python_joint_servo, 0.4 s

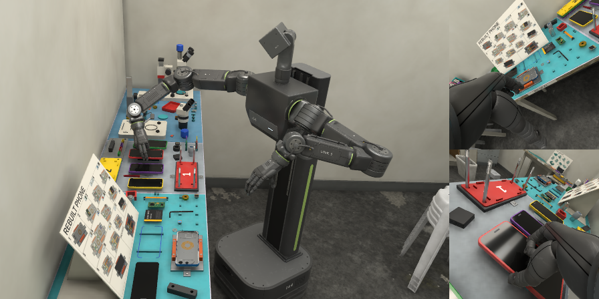R joints 84 57 -112 64 142 -65 -81, 506 -353 35, -21 5 -98, 31 95 -2, 41, tips 11 6 104, 17 29 61, 2 90 106, -11 88 102, -16 28 52. L joints 127 101 -119 138 75 -66 26, 387 322 206, 0 0 -100, -97 25 0, 81, tips 13 10 103, 18 -89 104, 3 -90 105, -11 -90 102, -24 -88 86. Torso joints 687. Base. Camera 1209 1214 1016, -52 -71 -48, -83 56 7
right.servo_j([1.458, 0.999, -1.957, 1.117, 2.471, -1.138, -1.414])
right.gripper.move(0.041)
right.move_thumb(0.011, 0.006, 0.104)
right.move_index(0.017, 0.029, 0.061)
right.move_middle(0.002, 0.090, 0.106)
right.move_ring(-0.011, 0.088, 0.102)
right.move_little(-0.016, 0.028, 0.052)
left.servo_j([2.224, 1.764, -2.084, 2.410, 1.316, -1.156, 0.456])
left.gripper.move(0.081)
left.move_thumb(0.013, 0.010, 0.103)
left.move_index(0.018, -0.089, 0.104)
left.move_middle(0.003, -0.090, 0.105)
left.move_ring(-0.011, -0.090, 0.102)
left.move_little(-0.024, -0.088, 0.086)
torso.move(0.687)
base.move(0.000, 0.000, 0.000)

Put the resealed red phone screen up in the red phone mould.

right.servo_j([1.798, 1.196, -2.035, 1.536, 2.313, -1.026, -0.907])
right.gripper.move(0.026)
right.move_thumb(0.010, 0.017, 0.104)
right.move_index(0.017, 0.029, 0.060)
right.move_middle(0.003, 0.083, 0.107)
right.move_ring(-0.010, 0.083, 0.103)
left.servo_j([2.224, 1.765, -2.085, 2.410, 1.315, -1.155, 0.455])
